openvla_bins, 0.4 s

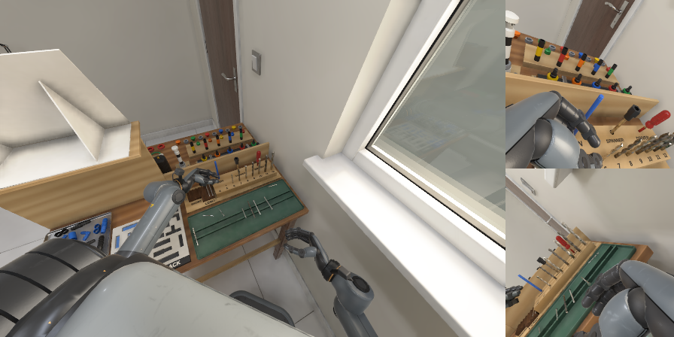R 126 251 591, -95 -8 30, 29 -60 75, 30, tips 17 23 123, 26 70 125, 6 70 124, -15 70 121. L -156 45 703, 87 18 47, 32 52 -79, 0, tips 17 -36 123, 24 -58 124, 6 -44 74, -13 -40 66. Base. Head 20 48. Camera 665, 0 -67 -74

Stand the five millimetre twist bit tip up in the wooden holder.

128 128 128 128 128 128 82 128 128 128 128 128 128 128 128 128 128 128 128 170 144 110 157 128 229 3 128 130 129 128 127 129 128 128 129 128 128 129 128 128 128 128 128
